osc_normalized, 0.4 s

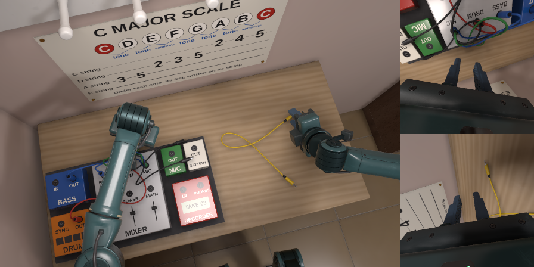R 584 -160 132, 70 1 -71, -71 -13 -70, 26. L 617 284 157, 8 17 -98, 47 86 18, 28. Base. Camera 347 155 1039, 27 -5 -96, -23 -97 -1

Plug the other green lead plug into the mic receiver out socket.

[0.000, 0.000, 0.000, 0.000, 0.000, 0.000, 0.53, 0.039, 0.102, -0.174, -0.181, 0.055, 0.551, 0.49, 0.000, 0.000, 0.000]
